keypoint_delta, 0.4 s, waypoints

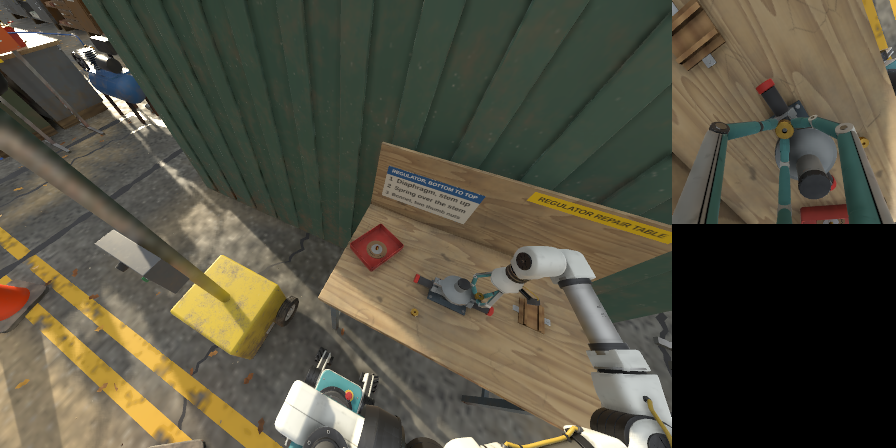R 523 829 257, 0 100 0, -100 0 -1, 21, tips 0 -16 198, 15 9 198, -14 10 199. Base. Camera 944, 0 82 58, 100 1 0

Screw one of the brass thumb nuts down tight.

R501500499483500493515500509t500520493i474485489m527480486 B500500500
